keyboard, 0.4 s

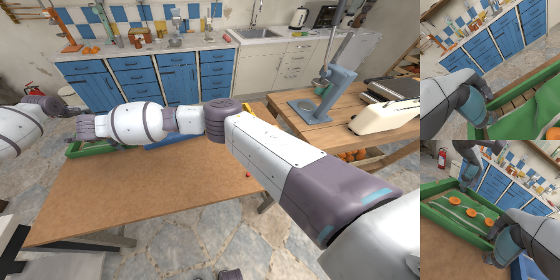R -447 561 444, 0 100 0, -23 0 97, 34, tips 22 31 153, 30 85 155, 6 85 154. L -675 565 583, 0 100 -1, 23 0 -97, 34, tips 22 -31 153, 30 -85 154, 5 -85 154. Base. Head -12 50. Camera 601, 0 77 64, 100 0 0

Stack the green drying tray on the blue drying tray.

R> f1 x4 thumb 0 3 0 index 0 -3 0 middle 0 -3 0 L> x5 thumb 0 -4 0 index 0 2 0 middle 0 4 0
